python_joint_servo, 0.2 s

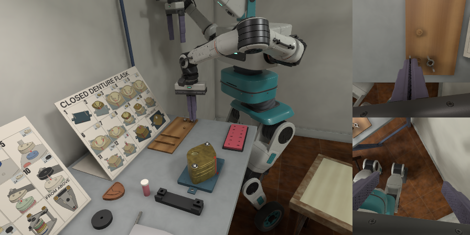R joints 158 48 -114 106 -40 107 -124, 310 -230 336, 0 0 -100, 0 -100 0, 128. L joints 112 22 -115 109 106 -69 128, 395 64 35, 0 0 -100, 75 -66 0, 3. Torso joints 316. Base. Camera 786 852 497, -32 -83 -46, -91 41 -9
right.servo_j([2.754, 0.832, -1.984, 1.847, -0.705, 1.861, -2.163])
right.gripper.move(0.128)
left.servo_j([1.959, 0.378, -1.999, 1.896, 1.846, -1.207, 2.234])
left.gripper.move(0.003)
torso.move(0.316)
base.move(0.000, 0.000, 0.000)

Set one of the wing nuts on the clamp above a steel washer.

left.servo_j([1.986, 0.394, -1.972, 1.895, 1.879, -1.242, 2.218])
left.gripper.move(0.000)
